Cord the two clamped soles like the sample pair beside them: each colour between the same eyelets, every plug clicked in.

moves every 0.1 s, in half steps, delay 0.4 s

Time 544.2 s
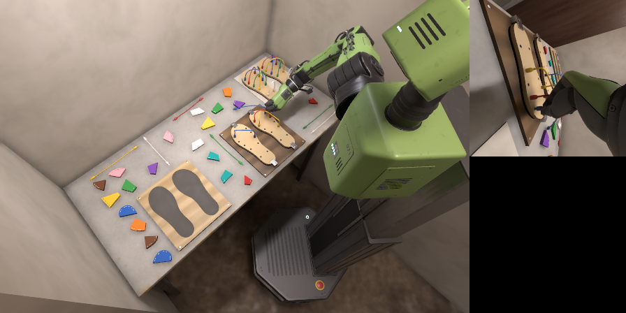C560 R544764460444581514459487410000t516538625i517553626m506544566r490541559e605665452

R496500500488522474500
R497500501488526474500
R497500501489526477500
R497500501488526479500
R497500501489526482500
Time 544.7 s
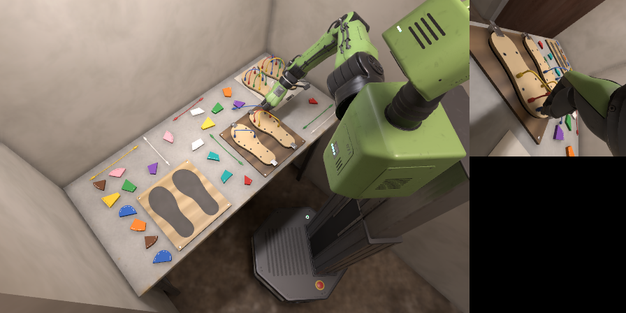C560 R543764460468594512442491419000t516538625i517553626m506544566r490541559e599657456

R499502502492520490500
R500504500497510497500
hold
hold
hold
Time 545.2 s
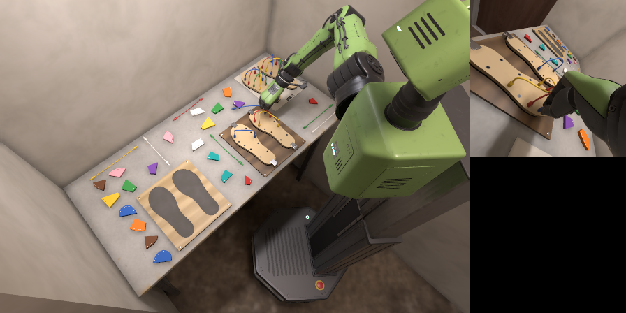C560 R543764460486599508424495435000t516539625i517553626m506544566r490541559e596654458

R503502503501502498500
R502504505501504498500
hold
R504502502
R504502502
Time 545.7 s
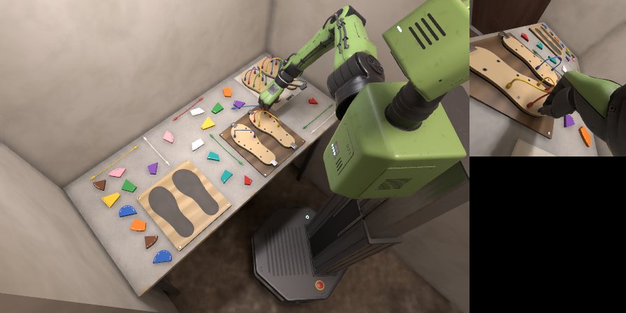C560 R543764460487599508423495436000t516539625i517553626m506544566r490541559e596654458

hold
hold
hold
R504504500500502500500
R503506497500504500500
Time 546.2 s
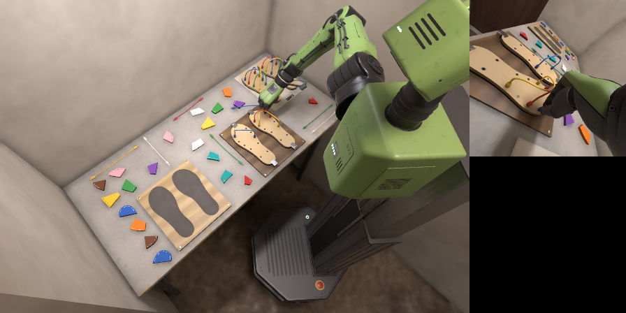C560 R543764460487599508422495437000t516538625i517553626m506544566r490541559e596655458

R503506497500504500500
hold
hold
hold
R505508503500504500500
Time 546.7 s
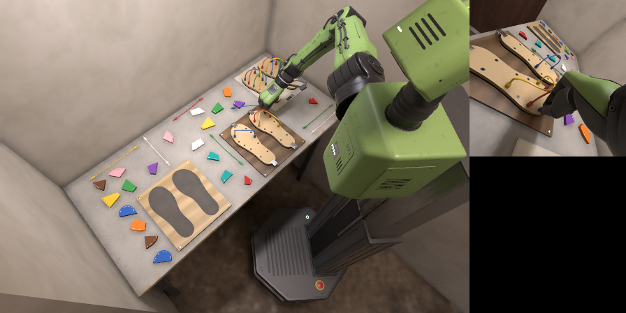C560 R543764460487599508421495438000t516539625i517553626m506544566r490541559e597655457

R506510505500506500500
R506508505501506498500
hold
R504504502
hold
